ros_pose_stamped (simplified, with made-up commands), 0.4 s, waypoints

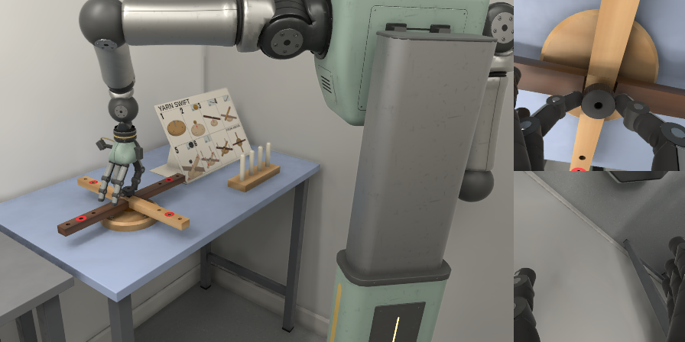R 366 -237 905, 1 0 -100, 0 100 0, 126, tips 0 -75 145, 23 74 147, 0 74 147, -23 74 147. L 327 592 922, 0 1 -100, 80 -60 0, 29, tips 0 24 145, 23 -81 144, 0 -23 147, -23 -80 145. Base. Camera -853 467 1477, 90 -19 -39, -18 -98 5
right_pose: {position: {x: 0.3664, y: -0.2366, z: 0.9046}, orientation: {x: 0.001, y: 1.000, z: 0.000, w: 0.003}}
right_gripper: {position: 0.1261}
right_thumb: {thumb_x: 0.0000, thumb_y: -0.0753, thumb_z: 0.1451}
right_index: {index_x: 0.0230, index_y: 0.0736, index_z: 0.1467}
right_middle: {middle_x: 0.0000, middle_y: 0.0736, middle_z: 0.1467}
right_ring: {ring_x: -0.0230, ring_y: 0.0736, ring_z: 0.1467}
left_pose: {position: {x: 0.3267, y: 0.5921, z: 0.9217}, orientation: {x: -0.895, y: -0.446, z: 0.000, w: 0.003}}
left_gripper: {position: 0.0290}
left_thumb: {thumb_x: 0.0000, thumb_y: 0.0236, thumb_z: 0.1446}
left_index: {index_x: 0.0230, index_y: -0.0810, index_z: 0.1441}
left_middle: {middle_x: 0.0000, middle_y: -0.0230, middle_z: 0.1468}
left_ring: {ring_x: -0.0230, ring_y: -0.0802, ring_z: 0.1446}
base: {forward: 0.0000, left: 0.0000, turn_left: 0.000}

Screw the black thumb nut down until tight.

right_pose: {position: {x: 0.3661, y: -0.2368, z: 0.9047}, orientation: {x: 0.001, y: 1.000, z: 0.001, w: 0.003}}
left_pose: {position: {x: 0.3262, y: 0.5906, z: 0.9219}, orientation: {x: -0.944, y: -0.331, z: 0.000, w: -0.002}}
left_gripper: {position: 0.0328}
left_thumb: {thumb_x: 0.0000, thumb_y: 0.0273, thumb_z: 0.1446}
left_index: {index_x: 0.0230, index_y: -0.0806, index_z: 0.1443}
left_middle: {middle_x: 0.0000, middle_y: -0.0248, middle_z: 0.1465}
left_ring: {ring_x: -0.0230, ring_y: -0.0801, ring_z: 0.1447}
base: {forward: 0.0001, left: 0.0000, turn_left: 0.000}
